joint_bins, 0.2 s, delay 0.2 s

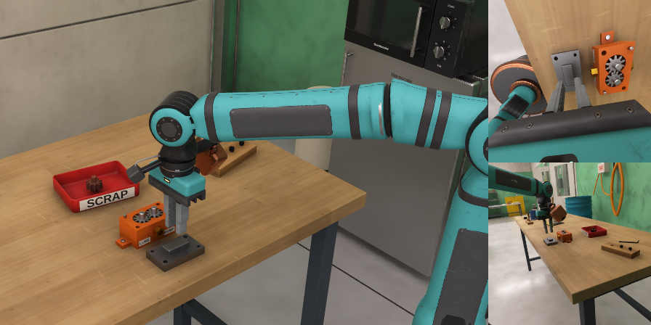R joints -10 -8 110 0 77 119, 565 87 74, 0 0 -100, 94 -33 0, 20. Camera 3 1091 850, 34 -81 -48, -90 -42 6

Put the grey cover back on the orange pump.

128 128 128 128 128 128 47
